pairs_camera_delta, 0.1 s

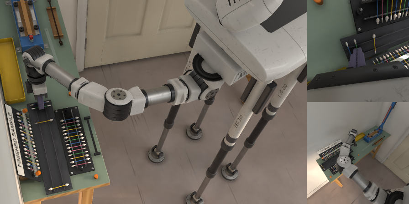R -432 13 1853, -4 78 62, 35 59 -72, 1. Camera 2441, 15 -54 -83

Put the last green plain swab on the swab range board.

position x=+10 y=-7 z=-14 grip=-1
